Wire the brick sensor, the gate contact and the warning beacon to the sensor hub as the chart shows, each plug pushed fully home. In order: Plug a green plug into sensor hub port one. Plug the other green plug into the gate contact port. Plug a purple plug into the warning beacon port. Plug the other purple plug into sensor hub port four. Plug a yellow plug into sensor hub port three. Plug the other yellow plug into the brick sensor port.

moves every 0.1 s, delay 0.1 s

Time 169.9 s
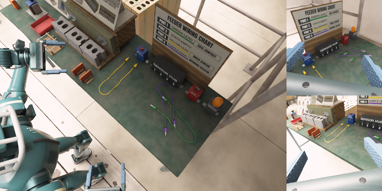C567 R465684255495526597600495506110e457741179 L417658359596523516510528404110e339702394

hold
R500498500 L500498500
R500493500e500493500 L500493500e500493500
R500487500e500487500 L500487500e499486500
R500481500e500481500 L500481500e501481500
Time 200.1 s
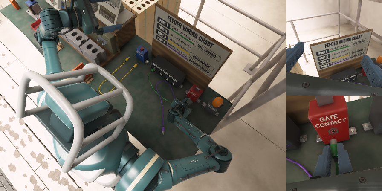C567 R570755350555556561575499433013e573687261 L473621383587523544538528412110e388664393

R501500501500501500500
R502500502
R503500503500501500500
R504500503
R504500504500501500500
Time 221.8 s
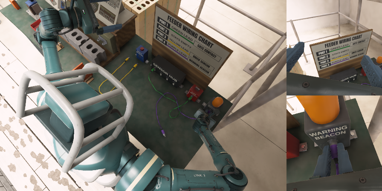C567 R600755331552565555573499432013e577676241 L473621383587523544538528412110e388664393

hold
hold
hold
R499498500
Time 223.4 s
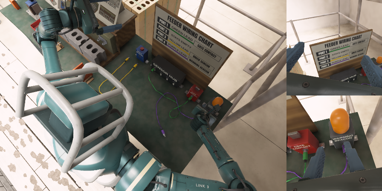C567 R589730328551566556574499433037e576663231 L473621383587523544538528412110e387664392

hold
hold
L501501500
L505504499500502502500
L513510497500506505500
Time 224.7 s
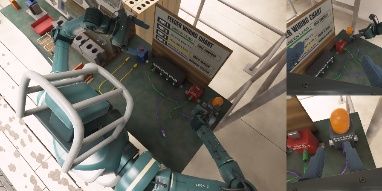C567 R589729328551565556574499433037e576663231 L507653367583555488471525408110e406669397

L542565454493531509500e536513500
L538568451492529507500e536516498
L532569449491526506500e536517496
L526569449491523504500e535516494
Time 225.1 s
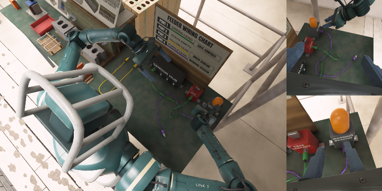C567 R589730328551566556574499433037e576663231 L523681347562560450432509427110e422676396

L521570451491520503500e533517492
L517572453492517502500e533517490
L511569456494514501500e530515489
L506568459496512501500e530515487
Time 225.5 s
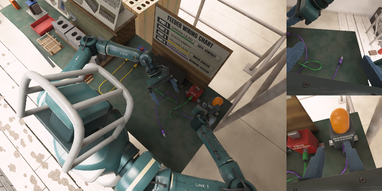C567 R589729328551566556574499433037e576663231 L531711327544555429415499447110e436683393

L502565464498510501500e526514487
L499560470500507500500e521512488
L496553475501505500500e519511488
L495546480502505499500e516509489
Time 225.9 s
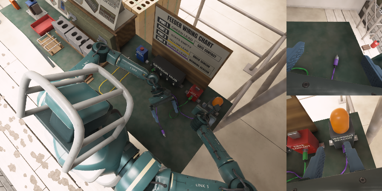C567 R589729328551565556574499433037e576663231 L531737313534555424409498458110e446689387

L495538485502504499500e513507491
L495530489502503500500e510505493
L496521493502502500500e507503495
L498511497
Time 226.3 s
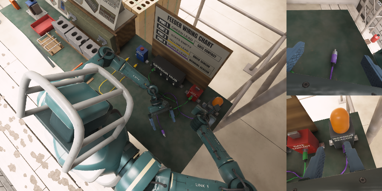C567 R589729328551566556574499433037e576663231 L529750308531556423407499462110e451691384

L500504499501500500500
L500501500
hold
hold
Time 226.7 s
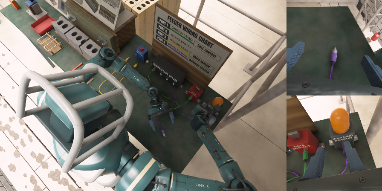C567 R589729328551565556574499433037e576663231 L529752308531557424407500462110e451691383

L499506496500500500460
L499514492500500500460
L499522489500501500460
L500525489500501500460
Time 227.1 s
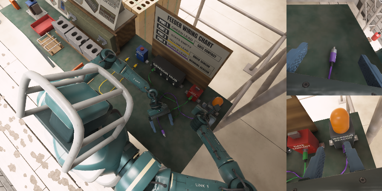C567 R589729328551566556574499433037e576663231 L529757305530557424407500463090e452695381

L501522491500500500460
L501516495500500500460
L501511497500500500466
L501507498
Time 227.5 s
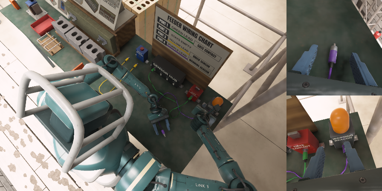C567 R589729328551566556574499433037e576663231 L529764302530557423407500463054e453701378

L501504499
hold
hold
L499500500500500500462
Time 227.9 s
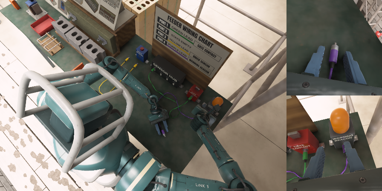C567 R589729328551565556574499433037e576663231 L530765302530557423407500463038e454702377

hold
hold
hold
hold
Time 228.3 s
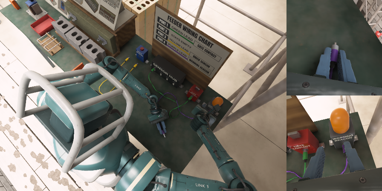C567 R589729328551565556574499433037e576663231 L529765302530557423407500463014e453702377

hold
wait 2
L501492503
L502483507500497500500
L504473514501487500500
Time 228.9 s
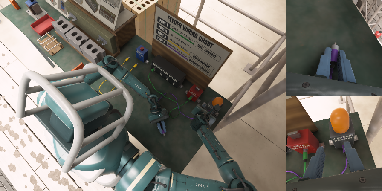C567 R589729328551565556574499433037e576663231 L530762303532557424408500462014e453699379

L507467518501477500500
L508468522500472500500
R500500500 L507473523499470500500
Re500500501 L507480526499469500500e526426489
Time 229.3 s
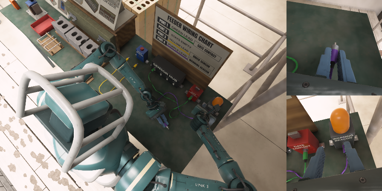C567 R589729328551565556574499433037e576663231 L532750312557557441429500430014e456674385

L507485530500469500500e524442482
Re500502500 L506491532501469500500e515466485
L505493533501468500500e507486492
L503498532501469501500e499504501
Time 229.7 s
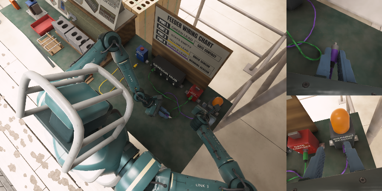C567 R589730328551566556574499433037e576663231 L534745325577557473468500405014e462657380

L503499532501469500500e495517506
L502501532500469500500e492526509
L501501533500469501500e494528507
L500501533500469501500e501519500
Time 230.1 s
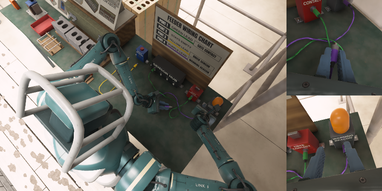C567 R589729328551565556574499433037e576663231 L535745339581558510513500401014e459666383

L499501534500469501500
L500502534500469500500
L500505536500469500500
L500514538501471500500
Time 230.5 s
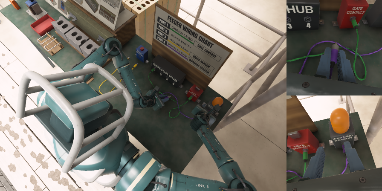C567 R589729328551565556574499433037e576663231 L535746354567559545556500417014e462672380

L503521538501475500500
L508521535500484500500
L513516529
L512509521
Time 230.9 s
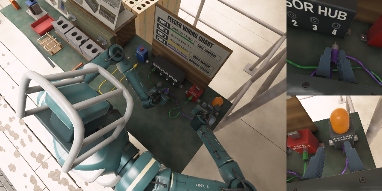C567 R589729328551566556574499433037e576663231 L538754369554559560574500433014e464679378

L509503513
L506500506
hold
hold
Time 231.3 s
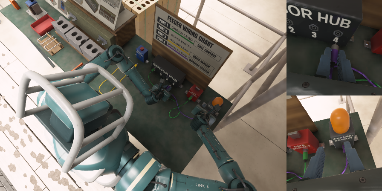C567 R589729328551565556574499433037e576663231 L541755372555559560574500433014e463680378

hold
L500500501
L502500502
L503500503
L504500503
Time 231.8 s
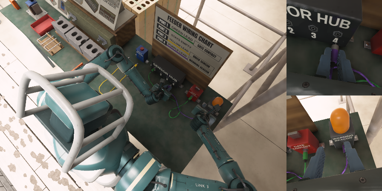C567 R589729328551565556574499433037e576663231 L542755373555559560574500433014e463680378

L504500504
L504500504
L503500503
L503499503
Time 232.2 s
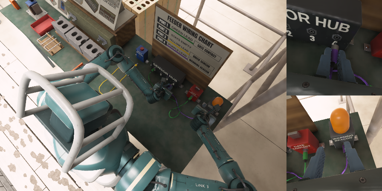C567 R589729328551565556574499433037e576663231 L543755374555559560574500433014e464680378

L503499503
L504499504
L504500504
L504500504
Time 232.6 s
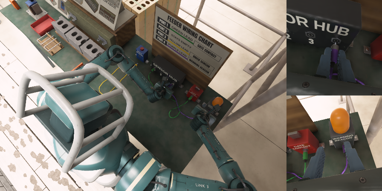C567 R589729328551565556574499433037e576663231 L545754376555559560574500433014e464680378

L503500503
L503500503
L504500504
L505500505
